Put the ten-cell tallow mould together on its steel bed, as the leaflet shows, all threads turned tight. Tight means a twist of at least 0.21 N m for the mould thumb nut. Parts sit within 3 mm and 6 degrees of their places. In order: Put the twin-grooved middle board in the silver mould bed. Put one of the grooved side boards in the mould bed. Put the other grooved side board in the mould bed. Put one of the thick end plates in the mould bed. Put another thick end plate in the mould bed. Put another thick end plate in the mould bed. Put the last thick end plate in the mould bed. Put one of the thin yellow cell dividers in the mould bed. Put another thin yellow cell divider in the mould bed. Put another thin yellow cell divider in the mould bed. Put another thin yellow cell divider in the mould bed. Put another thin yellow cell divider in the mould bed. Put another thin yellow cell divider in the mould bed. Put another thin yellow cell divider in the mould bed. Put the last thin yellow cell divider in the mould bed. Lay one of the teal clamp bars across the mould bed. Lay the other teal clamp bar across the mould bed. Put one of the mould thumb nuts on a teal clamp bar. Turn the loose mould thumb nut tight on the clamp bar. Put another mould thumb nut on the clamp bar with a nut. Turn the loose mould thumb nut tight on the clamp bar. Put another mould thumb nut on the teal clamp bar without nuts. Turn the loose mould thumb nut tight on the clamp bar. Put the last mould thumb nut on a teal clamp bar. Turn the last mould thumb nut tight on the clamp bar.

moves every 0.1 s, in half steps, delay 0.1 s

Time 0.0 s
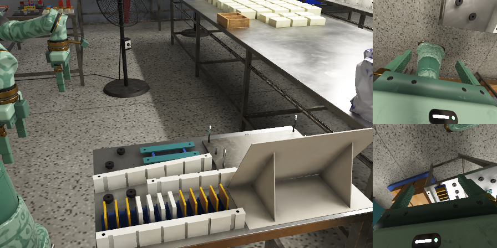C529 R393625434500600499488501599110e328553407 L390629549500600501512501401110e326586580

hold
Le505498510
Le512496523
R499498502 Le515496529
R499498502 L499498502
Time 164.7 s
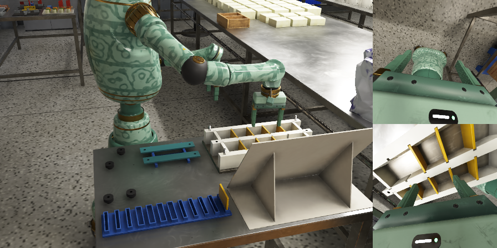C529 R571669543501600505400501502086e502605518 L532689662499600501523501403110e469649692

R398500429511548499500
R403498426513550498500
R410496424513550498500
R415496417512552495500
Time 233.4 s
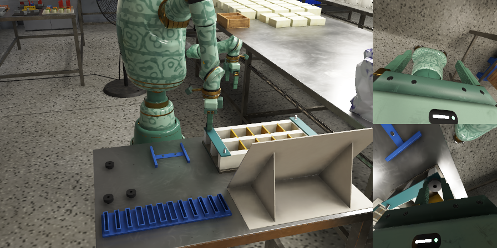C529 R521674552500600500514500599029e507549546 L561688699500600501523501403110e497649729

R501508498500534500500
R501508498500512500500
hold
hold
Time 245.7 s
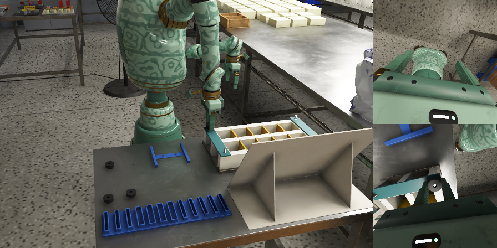C529 R522675552500600500488500599031e509549546 L561689699500600501523501403110e497649729

R498500499500606500500
R498500499500606500500
R498500499500606500500
R498500499500606500500
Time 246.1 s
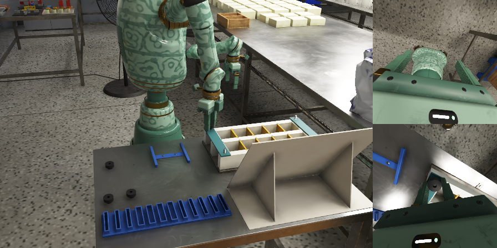C529 R522675551500600500566500575031e502550544 L561689699500600501523501403110e497649729

R500500500500608500500
R500500500500608500500
R500500500502604501500
R500500500502584501500e483508496
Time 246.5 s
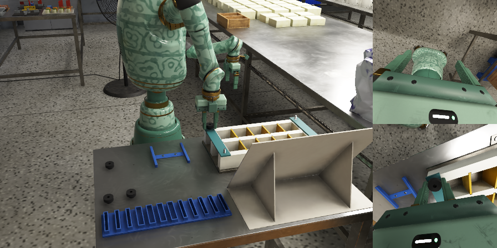C529 R521675551500600500600500502031e498552543 L561688699500600501523501403110e497649729

R500500500500560500500
R500500500500532500500
R500500500500510500500
hold
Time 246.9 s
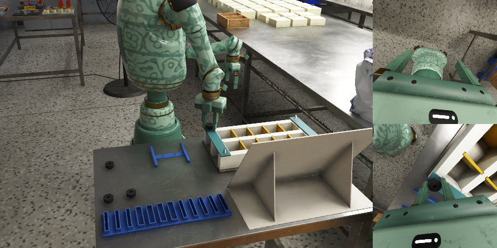C529 R521675551500600500590500456031e495553542 L561688699500600501523501403110e497650729

hold
R500498500500476500511
R500498500500450500500
R500500500500424500500
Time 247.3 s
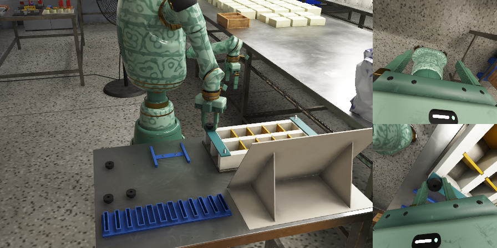C529 R521675551500600500593500462042e495553542 L561688699500600501523501403110e497650729

R500500500500402500500
R499498502500394500500
R500498500498392499500
R500498500498392499500e515494504
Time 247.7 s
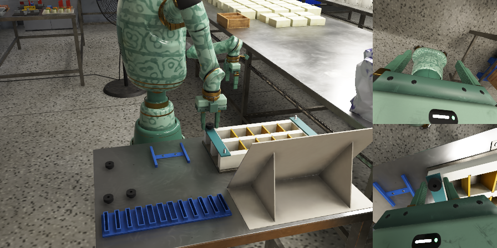C529 R521675551500600500595500530042e499551543 L561688699500600501523501403110e497650729

R499498502500392500500
R500498500500392500500
R500500500500394500500
R499500502500394500500
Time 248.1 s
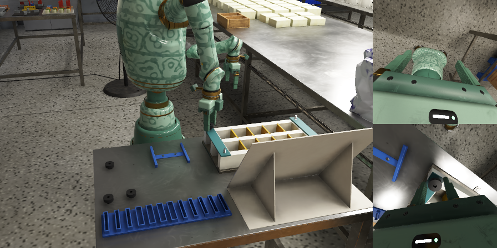C529 R521675551500600500542500591042e504550545 L561688699500600501523501403110e497649729

R499500502500392500500
R500498500500392500500
R500498500501394498500
R500498500501394498500
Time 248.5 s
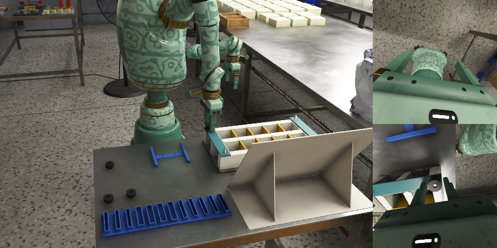C529 R521675551500600500461500592042e511548547 L561688699500600501523501403110e497649729

R500500500498392499500
R497500500498392499500
R497498500500394500500
R500498500500394500500
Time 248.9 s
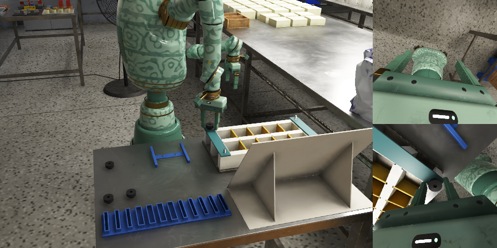C529 R521675551500600500405500532042e516548550 L561689699500600501523501403110e497649729

R500500500500394500500
R500500500500394500500
R497498500501394498500
R499498502501394498500
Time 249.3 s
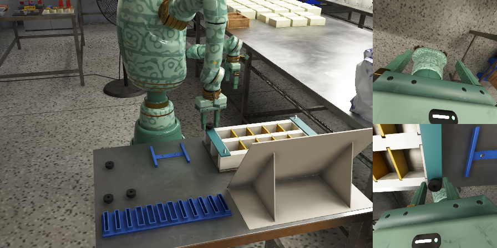C529 R521675551499600500412500452042e520547551 L561689699500600501523501403110e497649729

R500500500498394499500
R500500500498394499500
R500500500500394500500
R500498500501394498500
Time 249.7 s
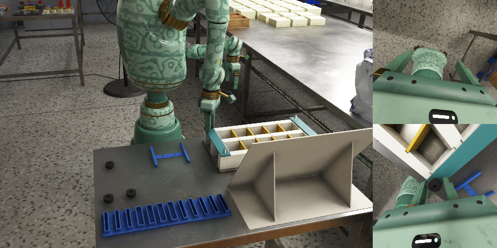C529 R521675552500600500476500403042e522547553 L561689699500600501523501403110e497649729

R498498499501396498500
R500500500500416500500
R500500500500446500479
R499500502500492500500
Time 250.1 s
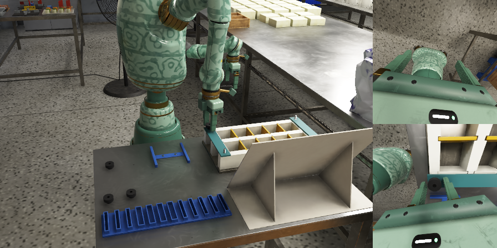C529 R521675552500600500550500413042e524548554 L561688699500600501523501403110e497649729

R499498502500538500500
R500500500500576500500
R500500500500600500500
R500500500500608500500
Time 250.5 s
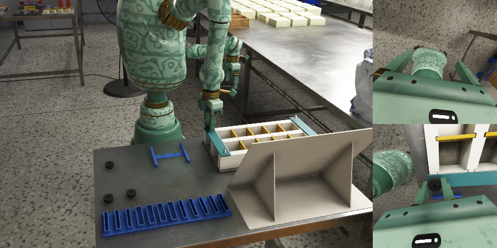C529 R521675552500600500530500405030e524547553 L561688699500600501523501403110e497649729

R500500500500608500500
R500500500500606500500
R500500500500606500500
R500500500502606501500
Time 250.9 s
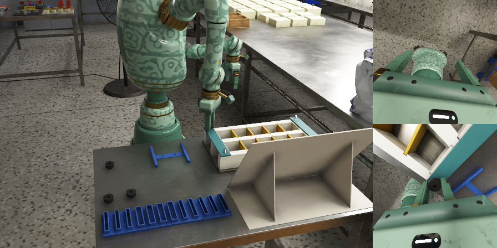C529 R521675552500600500450500414030e521547552 L561689699500600501523501403110e497649729

R500500500502606501500
R501500498499608502500
R501500498499608502500
R500500497502606501500
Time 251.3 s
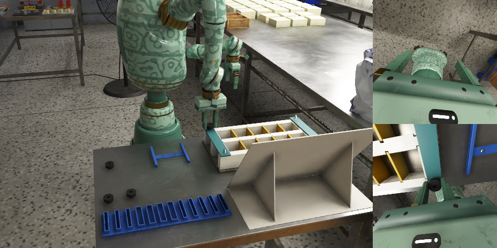C529 R521675552500600500402500480030e518548551 L561688699500600501523501403110e497649729

R500500497502606501500
R500500497500606503500e479502490
R500500497500606503500e478502489
R500500497500606500500
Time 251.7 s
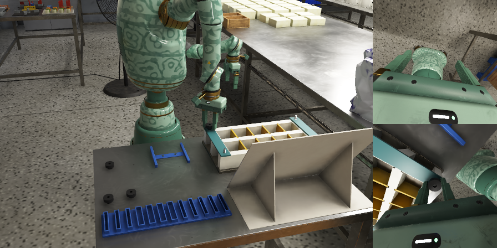C529 R522675552500600500419500559030e514548548 L561689699500600501523501403110e497649729

R498500499500606500500
R498500499502606501500
R498500499502606501500
R498500499500606500500
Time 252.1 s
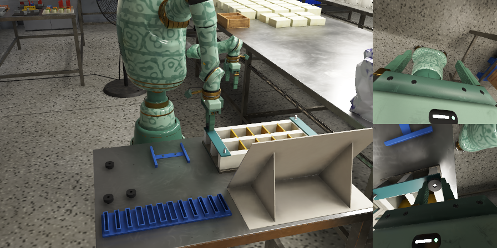C529 R522675552500600500489500599030e507549545 L561689699500600501523501403110e497649729

R498500499500608500500
R498500499500608500500
R498500499500606500500
R498500499502606501500
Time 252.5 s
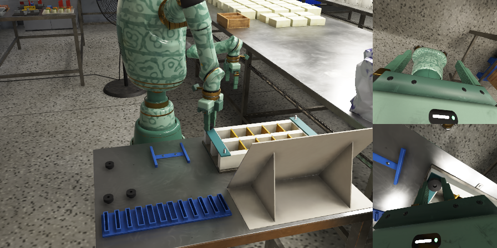C529 R521675551500600500566500575030e500551543 L561689699500600501523501403110e497649729

R498500499502608501500
R500500500500608500500
R500500500499604502500
R500500500499584502500
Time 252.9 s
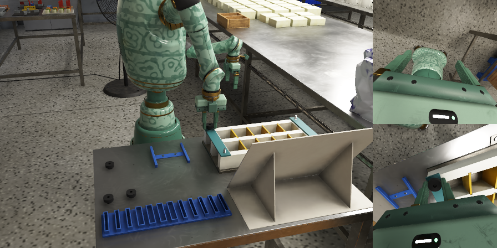C529 R521675551500600500600500502030e497552542 L561689699500600501523501403110e497649729

R500500500500560500500
R500500500500532500500
hold
hold
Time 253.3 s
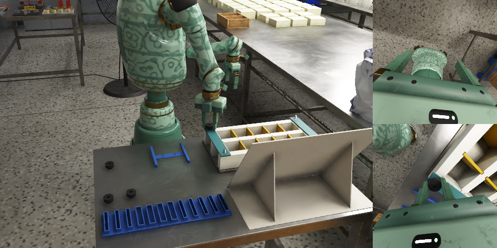C529 R521675551500600500590500456030e495553542 L561688699500600501523501403110e497649729

R500498500500478500512
R500498500500452500500
R500498500500426500500e506496502
R500498500500406500500
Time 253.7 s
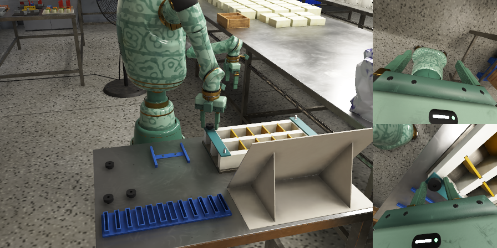C529 R521675551500600500596500472042e496553542 L561689699500600501523501403110e497649729

R500498500500396500500
R499500502500394500500
R499500502500396500500
R500498500500396500500e516494506
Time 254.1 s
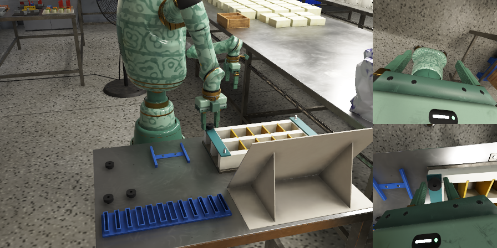C529 R521675551500600500589500547042e499551543 L561688699500600501523501403110e497649729

R500498500500396500500
R500500500500396500500
R500500500501396498500
R500498500501396498500
